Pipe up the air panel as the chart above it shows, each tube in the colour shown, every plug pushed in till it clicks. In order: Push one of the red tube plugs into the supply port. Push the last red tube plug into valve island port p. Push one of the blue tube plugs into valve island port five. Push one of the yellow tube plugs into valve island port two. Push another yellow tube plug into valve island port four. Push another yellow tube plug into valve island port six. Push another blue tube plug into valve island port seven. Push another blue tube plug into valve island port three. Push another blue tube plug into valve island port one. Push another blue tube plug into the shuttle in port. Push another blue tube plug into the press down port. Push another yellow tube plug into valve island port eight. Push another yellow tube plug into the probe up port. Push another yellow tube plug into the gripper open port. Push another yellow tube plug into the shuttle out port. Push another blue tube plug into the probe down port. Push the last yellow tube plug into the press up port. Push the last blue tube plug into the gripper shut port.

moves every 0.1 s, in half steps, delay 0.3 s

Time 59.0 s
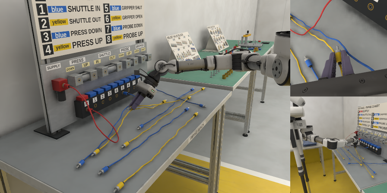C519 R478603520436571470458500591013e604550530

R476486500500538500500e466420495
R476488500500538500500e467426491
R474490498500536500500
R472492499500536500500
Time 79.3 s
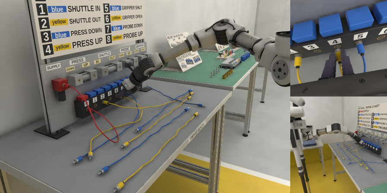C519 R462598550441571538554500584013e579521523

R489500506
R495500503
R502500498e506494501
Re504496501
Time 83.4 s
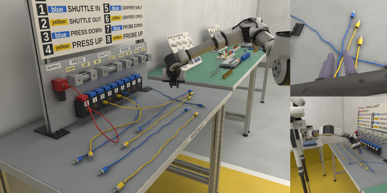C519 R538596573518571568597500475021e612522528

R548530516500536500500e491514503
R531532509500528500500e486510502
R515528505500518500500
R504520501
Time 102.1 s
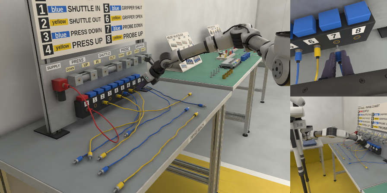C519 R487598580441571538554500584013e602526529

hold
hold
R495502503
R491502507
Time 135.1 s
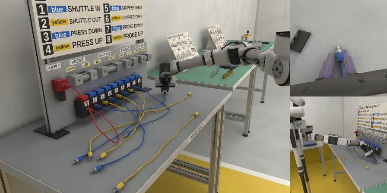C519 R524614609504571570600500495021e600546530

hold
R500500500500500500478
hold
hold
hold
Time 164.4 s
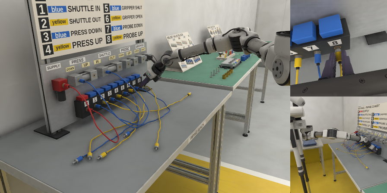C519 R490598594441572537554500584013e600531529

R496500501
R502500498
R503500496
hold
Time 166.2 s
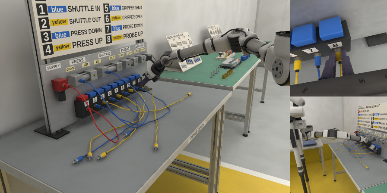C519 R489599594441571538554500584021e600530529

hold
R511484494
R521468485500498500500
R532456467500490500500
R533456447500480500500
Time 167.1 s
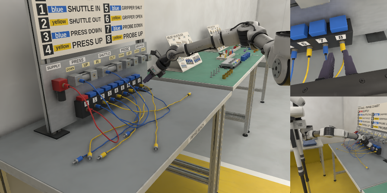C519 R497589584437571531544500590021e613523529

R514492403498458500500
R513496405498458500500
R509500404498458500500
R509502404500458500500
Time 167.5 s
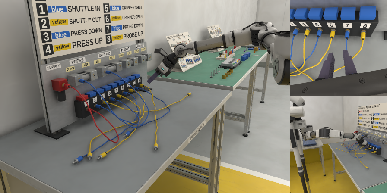C519 R501586565431571512517500599021e625526528

R507504404498460500500
R507504404498460500500
R505506406498458500500
R505508408500458502500
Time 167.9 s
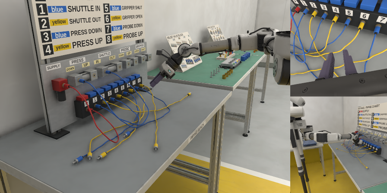C519 R503586545430571492489500599021e631533528

R503508407500460502500
R503510407500460500500
R501512407498460498500
R501514407498460500500
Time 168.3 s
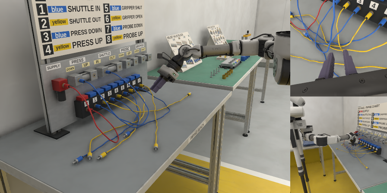C519 R504587527434571473462500592021e631540528

R501514407500460500500
R501514409500460500500
R499516409500460500500
R499518409498460500500
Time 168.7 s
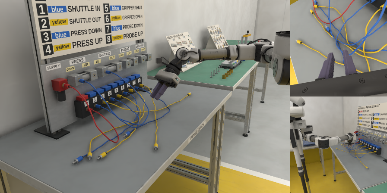C519 R504590508445571456438500578021e627545529

R497520408500460500500
R497520408500460500500
R495522408500460500500
R494524410500460500500
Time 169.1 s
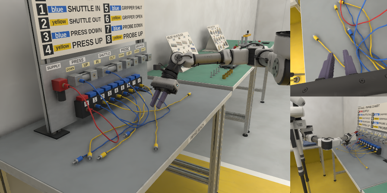C519 R504594487461571441416500555021e618550530

R494526414500460500500
R493528418500460500500
R493528428500460500500
R493528442500464500500
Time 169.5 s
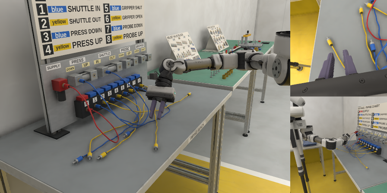C519 R503598471477571433405500532021e604554530

R496530463500472500500
R499530480500482500500
R499520494500492500500
hold
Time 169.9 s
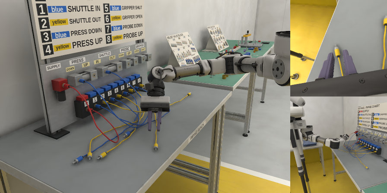C519 R502604458495571429400500508021e591558527

hold
hold
R504512488
R507524479500502500500e502504500
R508532475500504500500
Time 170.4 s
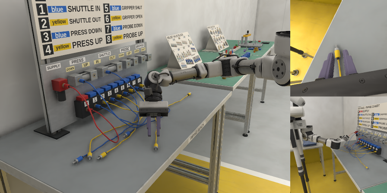C519 R502607458497571429400500504021e589559526

R505532483500504500500
R504528488
R503522496
R500512500
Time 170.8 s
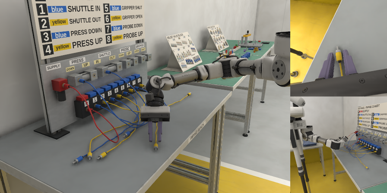C519 R503612454496571429400500506021e589561526

R500506500500502500500
hold
R500500500500500500478
hold
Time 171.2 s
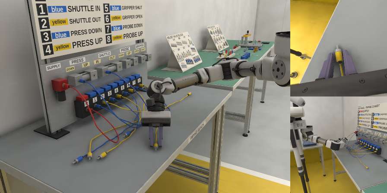C519 R503615453496570429400500506021e590563526

hold
hold
hold
hold
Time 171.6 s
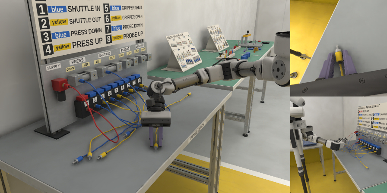C519 R503615453496570429400500506014e590563526

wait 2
R500480500
R501462506500502500500
R505452531500512500500
R507454558500522500500
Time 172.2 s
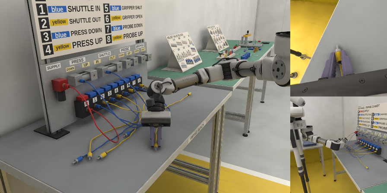C519 R503614453496570429400500506013e590562526

R507456580500532500500
R506458588500536500500
R506462590498538500500
R506464590498538500500
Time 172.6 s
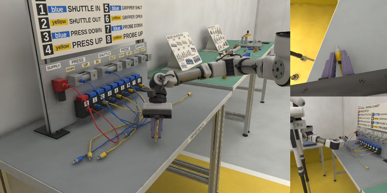C519 R504605463486571431402500520013e599557529

R504466590500540500500
R501466591500540500500
R499468591500540500500
R499468591500540500500
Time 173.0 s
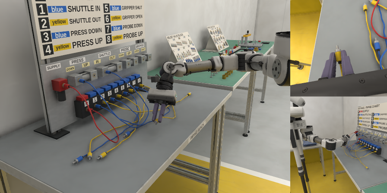C519 R505598479470570435409500542013e614552530

R498468589502540500500
R498468589500540500500
R497470591500540500500
R495470592500540500500
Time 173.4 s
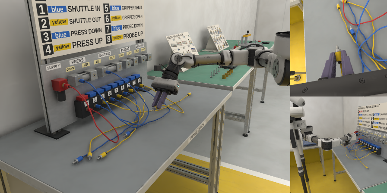C519 R505592498453570447425500566013e624547530

R494470590500540500500
R494468590500540500500e519456495
R494470588500540500500
R494470590502540500500
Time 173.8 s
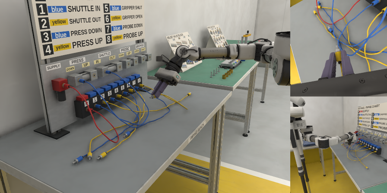C519 R504585516440570462446501584013e629541529

R494470590502540500500
R491470592500540500500
R490470589500540500500
R489472591500540500500
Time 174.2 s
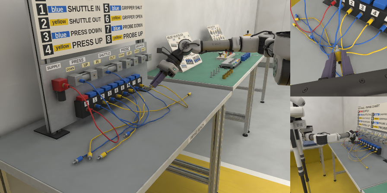C519 R503579534432570480472500596013e631532528

R487470591502540500500
R487470591502540500500
R485470591500540500500
R485472591500540500500
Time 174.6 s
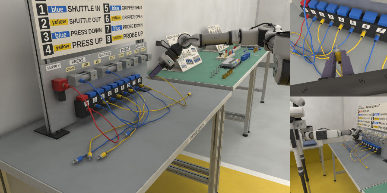C519 R501573553429570499500501600013e628524527

R482474586500540500500
R481476580502540498500
R479480568502540498500e444466493
R477486553502536500500e450482496
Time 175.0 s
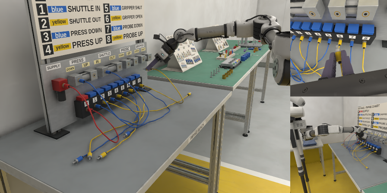C519 R497567573432571521531501595013e620515526

R476494537500524500500e458496499
R478498523500512500500e465502501
R486500510e480502501
Re494502501
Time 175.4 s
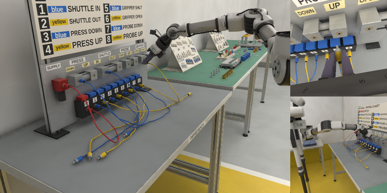C519 R493564584439570536551500586013e609511525

hold
hold
hold
hold
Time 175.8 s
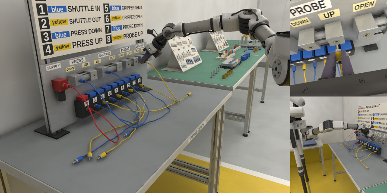C519 R491563586440570538554500584013e607511525

hold
hold
hold
hold
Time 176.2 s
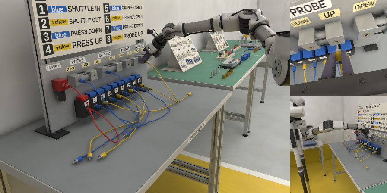C519 R491563586440570538553500584013e607511525

hold
hold
hold
hold
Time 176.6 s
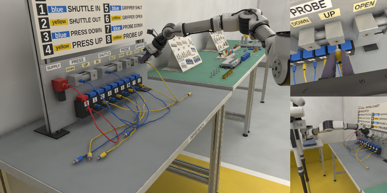C519 R491563586440571538553500585013e607511525

hold
hold
hold
hold
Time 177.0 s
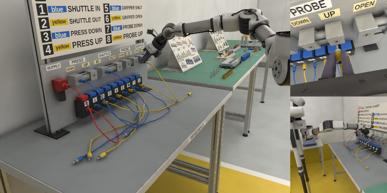C519 R491563586440571538553500585013e607511525

hold
hold
hold
hold
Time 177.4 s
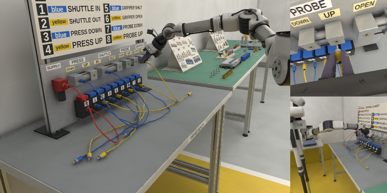C519 R491563586440571538553500585013e607511525

hold
hold
hold
hold
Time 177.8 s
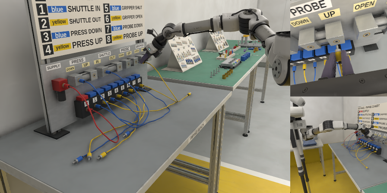C519 R491563586440571538553500585013e607511525

hold
hold
hold
hold
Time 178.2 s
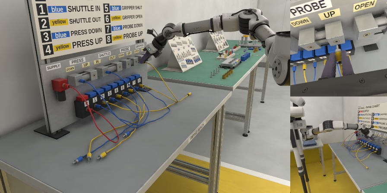C519 R491563586440571538553500585013e607511525

hold
hold
hold
hold
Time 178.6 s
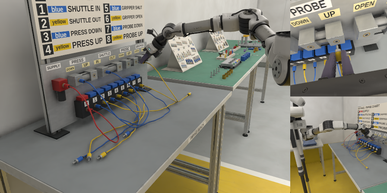C519 R491563586440571538553500585013e607511525

hold
hold
hold
hold
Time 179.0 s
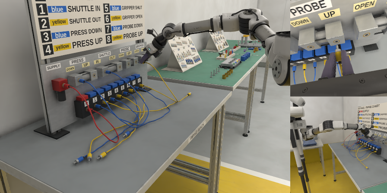C519 R491563586440571538553500585013e607511525

hold
hold
hold
hold
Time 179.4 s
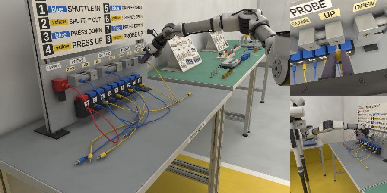C519 R491563586440571538553500585013e607511525

hold
hold
R493500505
R489500508
